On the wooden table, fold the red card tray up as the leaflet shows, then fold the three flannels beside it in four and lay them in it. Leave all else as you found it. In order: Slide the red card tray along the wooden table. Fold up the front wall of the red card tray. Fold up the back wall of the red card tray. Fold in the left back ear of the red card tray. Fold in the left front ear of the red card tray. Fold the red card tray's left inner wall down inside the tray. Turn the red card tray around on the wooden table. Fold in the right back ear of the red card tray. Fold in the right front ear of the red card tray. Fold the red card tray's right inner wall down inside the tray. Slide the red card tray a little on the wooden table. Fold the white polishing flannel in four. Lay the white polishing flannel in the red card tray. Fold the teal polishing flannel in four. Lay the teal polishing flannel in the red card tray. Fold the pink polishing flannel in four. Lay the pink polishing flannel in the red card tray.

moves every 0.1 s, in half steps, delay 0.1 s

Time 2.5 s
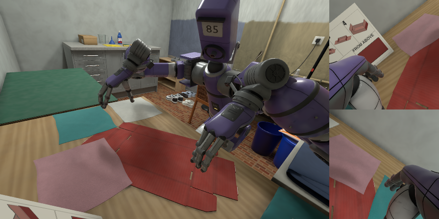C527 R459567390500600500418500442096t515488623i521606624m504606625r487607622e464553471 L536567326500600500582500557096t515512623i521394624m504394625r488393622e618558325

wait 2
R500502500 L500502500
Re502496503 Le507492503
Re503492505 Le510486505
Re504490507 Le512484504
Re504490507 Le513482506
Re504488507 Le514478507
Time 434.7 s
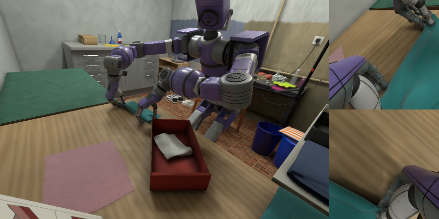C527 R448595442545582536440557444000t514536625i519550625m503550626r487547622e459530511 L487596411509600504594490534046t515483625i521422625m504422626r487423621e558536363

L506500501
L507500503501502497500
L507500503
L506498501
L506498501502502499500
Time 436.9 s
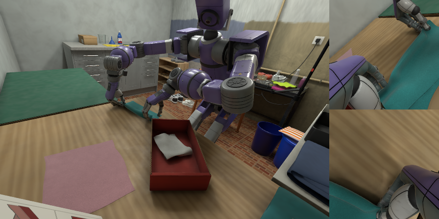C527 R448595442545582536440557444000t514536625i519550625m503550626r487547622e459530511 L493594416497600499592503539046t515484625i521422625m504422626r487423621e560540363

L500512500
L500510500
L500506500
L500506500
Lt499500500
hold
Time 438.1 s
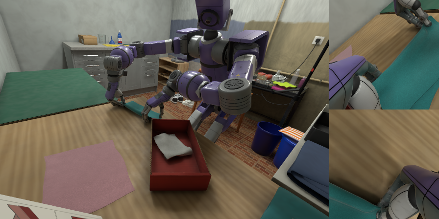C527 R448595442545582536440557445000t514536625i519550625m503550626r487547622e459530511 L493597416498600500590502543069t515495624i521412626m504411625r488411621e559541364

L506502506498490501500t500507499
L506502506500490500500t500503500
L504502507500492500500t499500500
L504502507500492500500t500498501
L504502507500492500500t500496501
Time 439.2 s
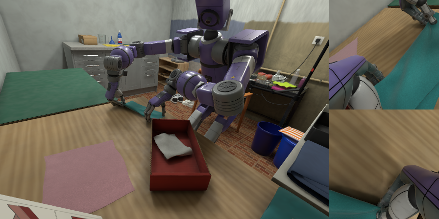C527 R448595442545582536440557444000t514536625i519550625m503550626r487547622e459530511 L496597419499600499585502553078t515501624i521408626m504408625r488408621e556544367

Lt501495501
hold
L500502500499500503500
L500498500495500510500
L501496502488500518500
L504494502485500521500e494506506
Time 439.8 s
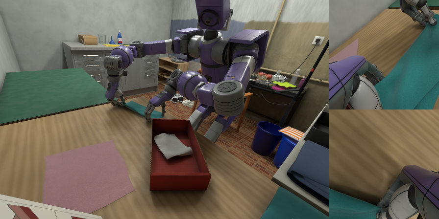C527 R448595442545582536440557444000t514536625i519550625m503550626r487547622e459530511 L496597419496600498585505553075t515498624i521408626m504408625r488408621e556545367

L505496504486500523500
L504496502486500523500
L506496501487500520500
L503500501490498514500
hold
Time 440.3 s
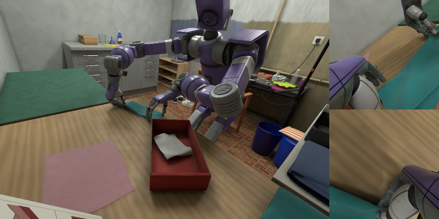C527 R448595442545582536440557444000t514536625i519550625m503550626r487547622e459530511 L497594419476596485581528551074t515497625i521408626m504408625r488408621e555548369

Lt501499500
hold
Lt501497500i500502500m500503501r500503500
L500506500t500495500i500504500m500505501r500505500
L503506501r500505500
L503506501t500495500i500504500m500505500r500505500
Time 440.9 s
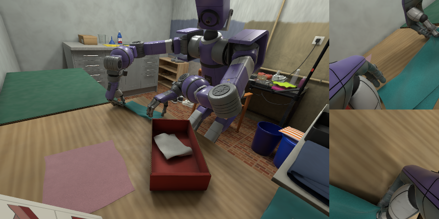C527 R448595442545582536440557444000t514536625i519550625m503550626r487547622e459530511 L497594420475596484581529551068t515494624i521411626m504411626r488411621e555548369

L503506501i500504500m500505500r500504500
L506508501i500504500
L506508501500500500500t501497500i500501500m500501500r500505500
L502508499503500493500t501492500i500504500m500502499r500505500e501494497
L496510498508502487500t500501501i500501500m500500499r499500500e501488494
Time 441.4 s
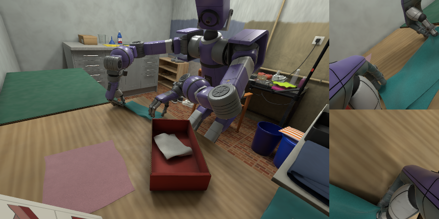C527 R448595442545582536440557444000t514536625i519550625m503550626r487547622e459530511 L498595420476596485581529551057t515488624i521415626m504416626r488417621e555549369

L494510494509500485500t500503501r500498500
L494510494509500485500t500506500m500499500r500497500
L495510496509500485500t500506500
L498512497509500485500t500507500
L498512497509500485500
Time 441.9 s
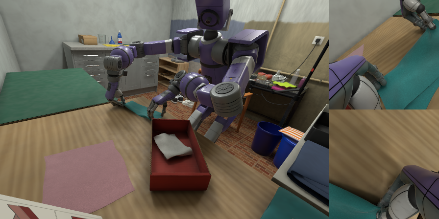C527 R448595442545582536440557444000t514536625i519550625m503550626r487547622e459530511 L497596420490599494584512553055t515487624i521417626m504417625r488416621e556546368

L499510498509500485500t500507500
L500510500506502491500t500507500
hold
L502506499
L500506500501500497500t500497500i500502500r500504500
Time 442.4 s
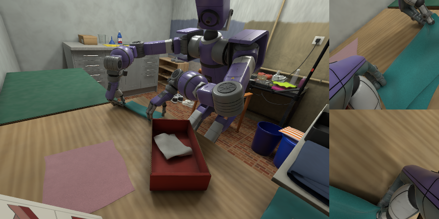C527 R448595442545582536440557444000t514536625i519550625m503550626r487547622e459530511 L497597420498600499585502553061t515493624i521417625m504416625r488416621e556545367

Lt500489500i500505500m500502501r500505500
Lt501483499i500508499m500504500
Lr500503500
R500498500t502514495i501494498m501500499r500507501 L503500501t500492499i500506499m500506500r500505500
R501498502t501495499i503513502m501517501r499517501 L503494501t500498500i500504500m500505500r500507500
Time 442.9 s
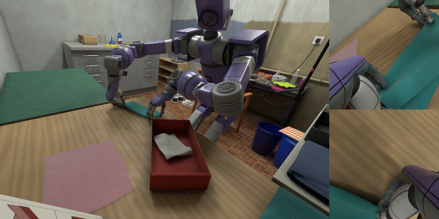C527 R448595442545582536440557445000t514536625i519550625m503550626r487547622e459530511 L497597420498600499585502553041t516478624i520424625m504419624r488422621e556545367

R501498502t501479499i502529501m500529501r499529501 L500490500t500501500m500505500r500507500
R501498502t501474500i501532500m501524500r500526500 L499486498r500505500e496486498
R503498501t500479500m501514499r501516499 L497484499500506500500t499509501i501494501m500497501r500492500
R502504503i500517498m501516499r501510498 L494480499500516500500t499512501i501490501m500492501r500489500
R501506502i500515498m500515499r501507499 L496486501500514500500r500489500
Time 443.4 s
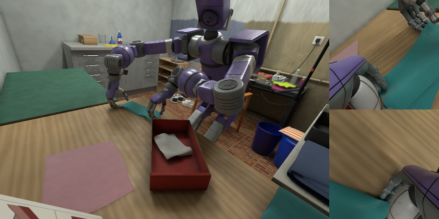C527 R449594443544582536439557444046t515512625i521574625m504573625r487577622e459530512 L497594420499600499586501550043t515481624i521424625m504423625r488425622e556543366

Ri500515499m500516500r501507499 L497494499t500506500i500495500r500494500
Ri500514499m500514500r501505499 L499500498
Ri500513500m500513501r500505500
R497502499500500500500t500501500m500513501 L498502501
Ri501512501
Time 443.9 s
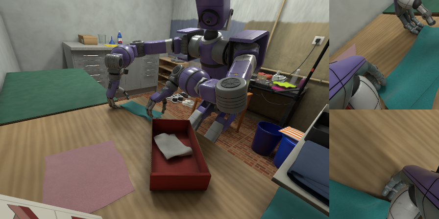C527 R449593443544582535439556444056t515511624i521581624m504582623r488584621e459529512 L497592420499600499589502546057t515489624i521417626m504417625r488416622e557541365

Rm500509502r500499500 L497500499
Rm499508502r500497500
Rm499507502
R496504498i501507500m499506502 L497494499500506500500t500501500i500499500m500499500r500499500
R491492494m499505502 L494482502500518500500
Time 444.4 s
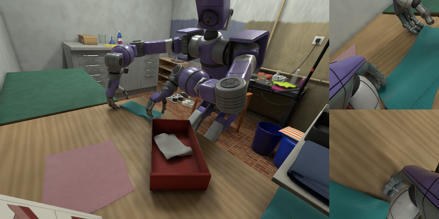C527 R449592442544583535439556444059t515512624i521585625m504586625r488583621e459529512 L497592420499600499589501546058t515489624i521417626m504417625r488416622e556541365

R485480488i501505500 L491474501502524499500
R484474487i500499500m500500501 L491470501502526499500
R484472498498496504500i499493501m501494499 L492470503500528500500
R485474514492492510500i499492501m501493499 L491470504499528498500
R484476527488488515500m500494498 L487476506501526497500
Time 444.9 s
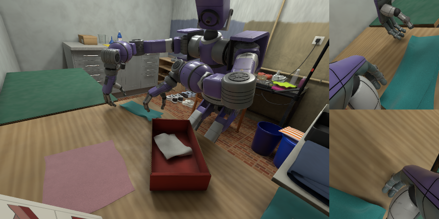C527 R445586441542584535439554442060t515512624i521586625m504587626r488583621e459527510 L495585421499600500597501523059t515490624i521416626m504416625r488416622e559535362

R485478531487488516500i500497500m500497499 L484488513502528499500e499478496
R484478530487488516500 L481494519501530502500
R484478530487486516500 L479496519500530500500
R487482532487486516500 L479496519500530500500
R494490535483486514500 L480496518501530502500
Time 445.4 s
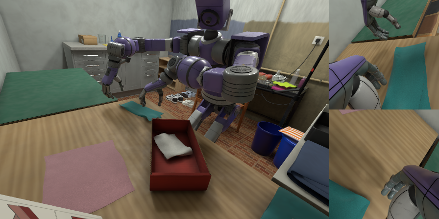C527 R440580449524593528440536429056t515512624i521582626m504582625r488583621e460525525 L490582425500600500600500496059t515490624i521416626m504416625r488415622e558530361

R499496534482486512500 L481496519500528500500
R501498538482486512500 L480494520500528500500
R500496536482486512500 L480496520502530499500
R500496536480486510500 L480496518502530499500e486482504
R500498536480486510500 L479498519501528502500
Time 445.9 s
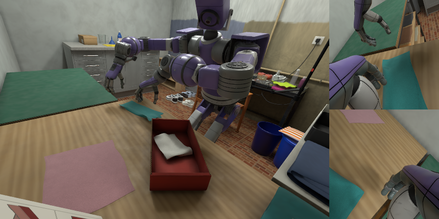C527 R439579458509599513447516416056t515512624i521582626m504582625r488583621e466524543 L484580430501600500595500468059t515490624i521416626m504416625r488415622e555528363

R500498536480486513500 L478506521501526502500
R501498528485488510500 L480512520500524500500
L479512519500524500500
R498500501 L478510517501524502500
L479510519501524502500
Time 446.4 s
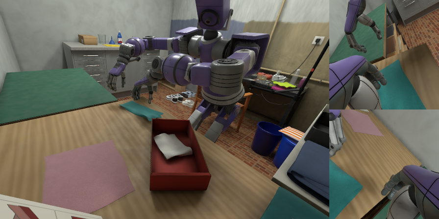C527 R439578464500600501455501411056t515512624i521582626m504582625r488583621e474523556 L478582435500600500584500446059t515490624i521416626m504416625r488415622e549527366

L482508516500518500500
L491504508500508500500
hold
hold
L501520497
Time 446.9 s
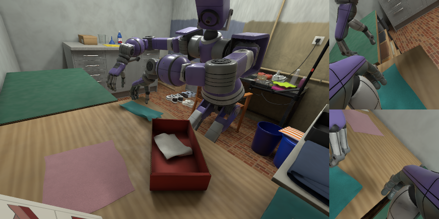C527 R438579464500600501455501411056t515512624i521582626m504582625r488583621e474523556 L475584438499600500578501437059t515490624i521416626m504416625r488415622e545527369

L501542494
L501550494
L501544494e502518503
L501532497
L500520500
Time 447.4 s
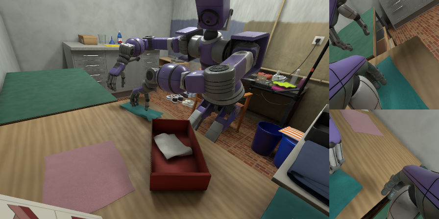C527 R438578464500600501455501411056t515512624i521582626m504582625r488583621e474523556 L476594437500600500578501437059t515490624i521416626m504416625r488415622e546532369

L500518500
L500514500
L500508500
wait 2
Lt500495500i500505500m500505500r500505500
hold
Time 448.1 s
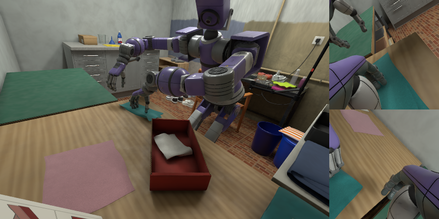C527 R439579464500600501455501411056t515512624i521582626m504582625r488583621e474523556 L475597437499600500578501437059t515491624i521416626m504416625r488415622e546534370

Lr500505500
Lt500495500i500505500m500505500r500505500
Li500505500m500505500r500505500
Li500505500m500505500r500505500
Lt501495500i500506500m500505500r500505500
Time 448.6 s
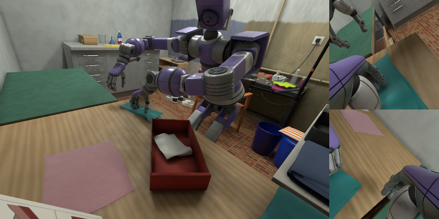C527 R439579464500600501455501411056t515512624i521582626m504582625r488583621e474523556 L475597437499600500578501437051t514488624i521422626m504423625r488423622e546534370

Li500506500m500505500r500505500
Lt501495500i500506500m500505500r500505500
Lt500495500i500506500m500505500r500505500
Lt500495500i500506500m500505500r500505500
Lt500494500i500507500m500505500r500505500
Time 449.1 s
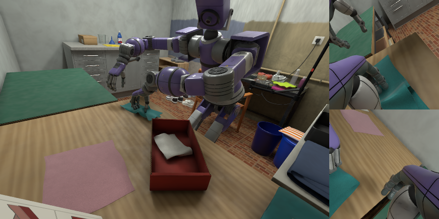C527 R439579464500600501455501411056t515512624i521582626m504582625r488583621e474523556 L475597437499600500578501437040t515485624i521428626m504430625r488431622e546534370

Lt500494500i500507500m500505500r500505500
Lt500494500i500507500m500505500r500505500
Lt501494500i500508499m500505500r500505500
Lt501493500i500508499m500505500r500505500
Lt501493500i500507499m500505500r500505500
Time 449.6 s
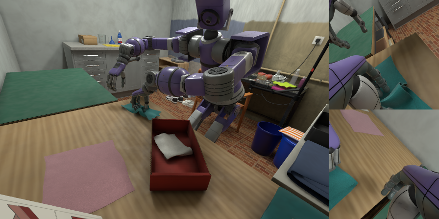C527 R439579464500600501455501411056t515512624i521582626m504582625r488583621e474523556 L475597437499600501578501437026t514478625i521436626m504437625r488438622e546534370

Lt500493500i500506500m500505500r500505500
Lt500492500i500505500m500505500r500505500
Lt500491499i500505500m500506500r500505500
Lt501493499i500506500m500506500r500505500
Lt501497499i500506499m500506499r500505500
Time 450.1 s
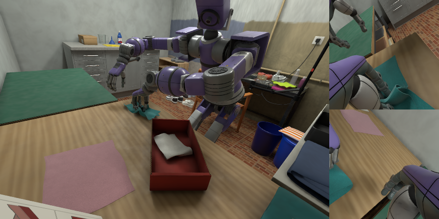C527 R439578464500600501455501411056t515512624i521582626m504582625r488583621e474523556 L476597437499600500578500437013t514473625i521445626m504444626r488446622e546534370

Li500507499m500506500r500505500
Lm500506500r500504500
Lt501490498i499504498m501501499
Lt502481496i499508497m501503498
Lt502475492i498510495m501504497
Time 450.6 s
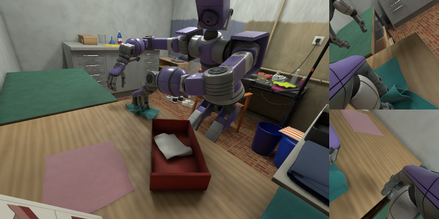C527 R439579464500600501455501411056t515512624i521582626m504582625r488583621e474523556 L475597437499600500578501437003t515471624i521453624m504452625r488452622e546534370

hold
Lt503477492i499512495
hold
hold
Lm500506497
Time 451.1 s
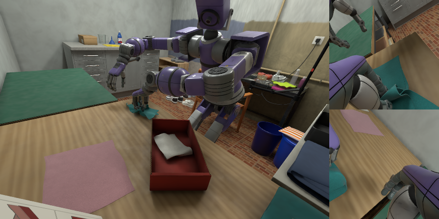C527 R439579464500600501455501411056t515512624i521582626m504582625r488583621e474523556 L475597437499600500578501437000t515467624i521452625m504451625r488453622e546534370

hold
L503502501
L503494501
L500486500
L499482498
L500480500
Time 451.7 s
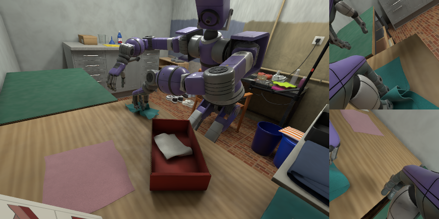C527 R438579464500600501455501411056t515512624i521582626m504582625r488583621e474523556 L476595437499600500578501437000t515467624i522452625m504451625r487452622e546534369

L500480500
L502474499500502500500
L507460496500506500500
L507450493499510498500
L507446493499510498500e503462491
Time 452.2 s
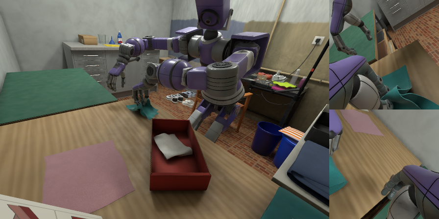C527 R438579464500600501455501411056t515512624i521582626m504582625r488583621e474523556 L476587436499600500576501435000t515467624i522452625m504451625r487452622e547530368

L506458494500506500500e505470492
hold
L500496500
hold
L500500500
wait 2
L503478498500504500500
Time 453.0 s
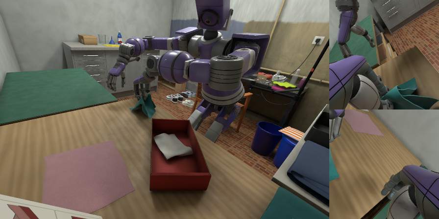C527 R438579464500600501455501411056t515512624i521582626m504582625r488583621e474523556 L477580435500600500573500432000t515467624i522452625m504451625r487452622e548524366

L509456492500510500500
L522458483502518499500
L534470475503524501500
L539476472504528502500
L539476472503528501500
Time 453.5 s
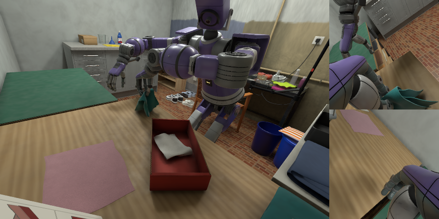C527 R438579464500600501455501411056t515512624i521582626m504582625r488583621e474523556 L482571432499600501564501423000t515467624i522452625m504451625r487453622e553521363

L539476472503528501500
L538476470503528501500e534494483
L538476470503528501500
L540478469503528501500
L543490467503526501500
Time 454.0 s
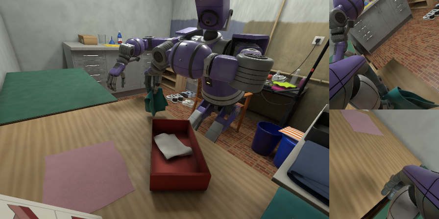C527 R438579464501600501455501411056t515512624i521582626m504582625r488583621e474523556 L493565424498600504542505409000t515467624i522452625m504451625r488453622e562521358

L550502463502526499500
L554506462502526499500
L551506462504526499500
L551508462504526499500e538502492
L548506464502524499500
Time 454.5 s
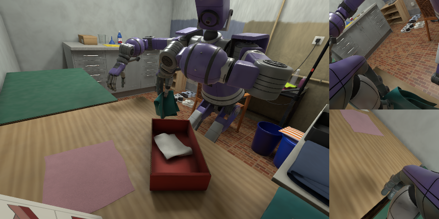C527 R438579464500600501455501411056t515512624i521582626m504582625r488583621e474523556 L508564413498600508515508402000t516467624i522452625m504451625r488453622e576524354

L531504478500516500500
hold
hold
hold
L500500500
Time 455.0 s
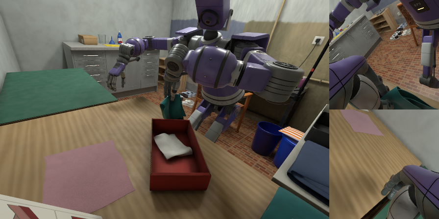C527 R438579464500600501455501411056t515512624i521582626m504582625r488583621e474523556 L513565409499600509506509401000t516467624i522452625m504451625r488453622e579524354

hold
hold
hold
hold
hold
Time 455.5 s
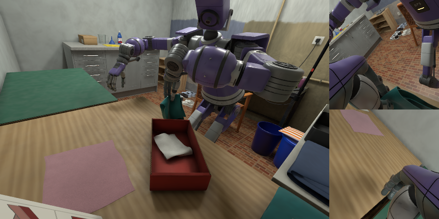C527 R438579464500600501455501411056t515512624i521582626m504582625r488583621e474523556 L513565409499600509506509401000t516467624i522452625m504451625r488453622e579524354

hold
hold
hold
hold
L500502500502500499500
L495510496504498499500
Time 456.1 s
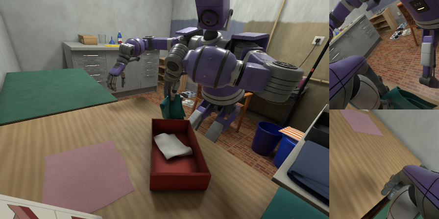C527 R438579464500600501455501411056t515512624i521582626m504582625r488583621e474523556 L513565409499600509506509401000t516467624i522452625m504451625r488453622e579524354

L492518491504494499500
L491522489506492501500
L490522488506494501500
L494518473506494501500
L500512460507492500500
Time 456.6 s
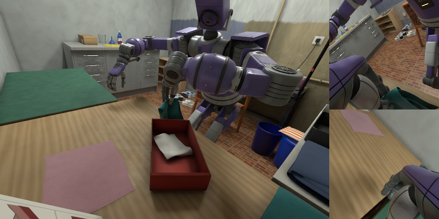C527 R438579464500600501455501411056t515512624i521582626m504582625r488583621e474523556 L511570407498599514511514402000t516467624i522452625m504451625r488453622e581528354

L503510453508492502500
L502510451507492503500
L502510448506492501500
L502510451506494501500
L502512451506494501500
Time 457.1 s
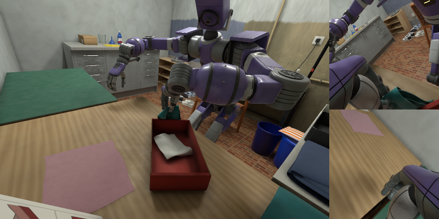C527 R438579464500600501455501411056t515512624i521582626m504582625r488583621e474523556 L511573395496598520518520404000t516467624i522452625m504451625r488453622e586530353

L503512453506492501500e512498500
L503512457506492501500
L504514462506490501500
L506518465503490501500
L505516468503492501500
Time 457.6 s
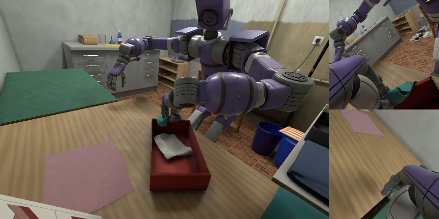C527 R438579464500600501455501411056t515512624i521582626m504582625r488583621e474523556 L512576383493597525525526407000t516467624i522452625m504451625r488453622e590531353

L504516466503492501500
L504514466504490502500
L504516466504490502500
L506516465504492502500
L507516467503492501500
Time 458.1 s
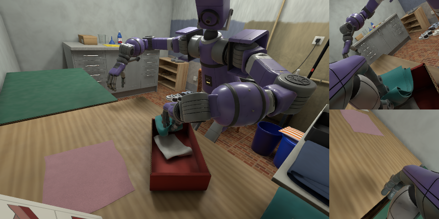C527 R438579464500600501455501411056t515512624i521582626m504582625r488583621e474523556 L513580374490596528532530410000t516467624i522452625m504451625r488453622e593533354

L509518470503490501500
L508516471503490501500
L508516471503492501500
L508516471503492501500
L508516471501492502500e504500499
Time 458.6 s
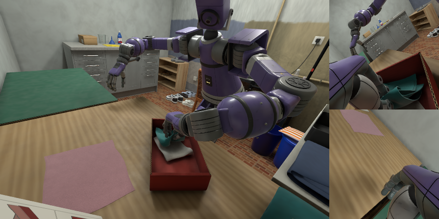C527 R438579464500600501455501411056t515512624i521582626m504582625r488583621e474523556 L515585365486594530539533414000t515467624i522452625m504451625r488453622e594535354

L505510482501494502500e504498499
Le502498499
hold
hold
hold
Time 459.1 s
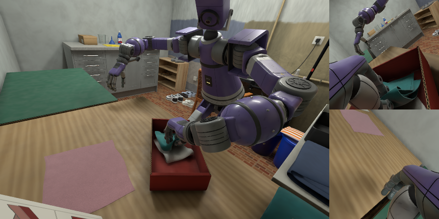C527 R438579464500600501455501411056t515512624i521582626m504582625r488583621e474523556 L516587361484594530543534416000t515467624i522452625m504451625r488453622e595535354

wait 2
L499506496500502500500
L500510488
L500512486500502500500
L501510487500504500500
L500512488
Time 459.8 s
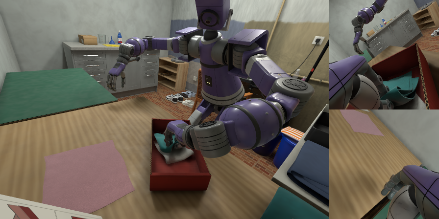C527 R438579464500600501455501411056t515512624i521582626m504582625r488583621e474523556 L516589359485594531541534416000t515467624i522452625m504451625r488453622e593536354

L498510487499502498500
L499506491
L501502497
hold
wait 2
L501500497t501488496i498501499m500497500r499492501
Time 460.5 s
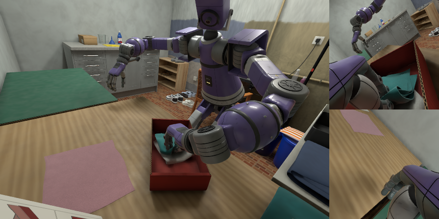C527 R438579464500600501455501411056t515512624i521582626m504582625r488583621e474523556 L516591357486594531540534415000t515467624i522452625m504451625r488453622e590537355

Lt500507500i500482502m500483501r499479502
L501498497t500520500i500472501m500471501r499471500
L501498497t500525500i499468499m501475500r500473499
L501498497t500518500m501483499r501483498
L501498497i499490499m500491499
